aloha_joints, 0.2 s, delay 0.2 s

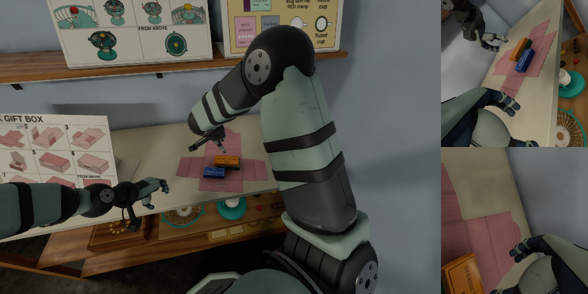R joints 144 6 12 110 44 -6 3, 506 -313 874, -21 -33 -92, 91 -41 -7, 53, tips 13 6 105, 20 72 105, 5 72 106, -9 34 55. L joints 143 -9 13 117 -28 4 -41, 442 -18 846, 2 -6 -100, -47 88 -7, 49, tips 13 -9 104, 20 -70 105, 5 -70 105, -9 -34 55. Torso joints 611. Base. Head -34 46. Camera 122 -46 1346, 58 -39 -72, -56 -83 0
[2.505, -0.152, 0.232, 2.037, -0.482, 0.070, -0.712, 0.60, 0.013, -0.009, 0.104, 0.020, -0.070, 0.105, 0.005, -0.070, 0.105, -0.009, -0.034, 0.055, 2.505, 0.103, 0.203, 1.920, 0.766, -0.102, 0.054, 0.66, 0.013, 0.006, 0.105, 0.020, 0.072, 0.105, 0.005, 0.072, 0.106, -0.009, 0.034, 0.055, 0.611, 0.000, 0.000, 0.000, -0.592, 0.799]

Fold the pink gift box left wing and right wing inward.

[2.505, -0.189, 0.445, 2.039, -0.295, 0.131, -0.601, 0.61, 0.013, -0.008, 0.105, 0.020, -0.070, 0.105, 0.005, -0.070, 0.105, -0.009, -0.034, 0.055, 2.542, 0.338, 0.107, 1.817, 0.497, -0.112, -0.354, 0.67, 0.012, 0.006, 0.105, 0.020, 0.072, 0.105, 0.005, 0.073, 0.106, -0.009, 0.034, 0.055, 0.610, 0.000, 0.000, 0.000, -0.591, 0.799]
